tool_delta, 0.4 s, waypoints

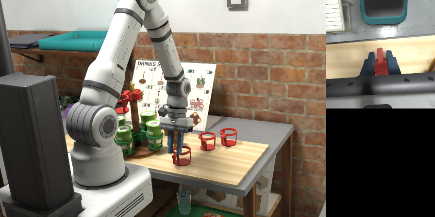R -9 636 1396, -13 97 -22, -86 0 50, 23. Camera 714, -3 32 95, 100 8 0

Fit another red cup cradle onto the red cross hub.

R498500509500500500484
